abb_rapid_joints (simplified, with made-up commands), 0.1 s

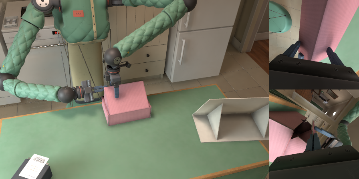R joints 33 37 -43 110 124 -44 -23, 692 0 139, 1 100 1, -70 0 71, 2. L joints 108 30 -115 109 97 -69 -16, 725 42 143, 3 0 -100, 100 -1 3, 92. Torso joints 721. Base. Camera 1786 -204 1092, -72 24 -66, 30 95 3
T_ROB_R: MoveAbsJ [32.8,37.4,-43.0,109.8,123.9,-43.8,-22.5], v10, fine, tool0;
T_ROB_R: g_MoveTo 1.9;
T_ROB_L: MoveAbsJ [107.6,30.0,-115.4,108.7,97.2,-69.5,-16.0], v10, fine, tool0;
T_ROB_L: g_MoveTo 91.6;
Set_torso [721.4];
Set_base [0.0,0.0,0.0];

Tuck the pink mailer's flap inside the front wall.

T_ROB_R: MoveAbsJ [35.6,39.8,-46.5,111.3,126.8,-41.3,-5.9], v150, fine, tool0;
T_ROB_R: g_MoveTo 0.1;
T_ROB_L: MoveAbsJ [106.4,29.5,-113.8,104.8,106.1,-74.0,-21.3], v200, fine, tool0;
T_ROB_L: g_MoveTo 96.0;
Set_base [-0.1,0.0,0.0];
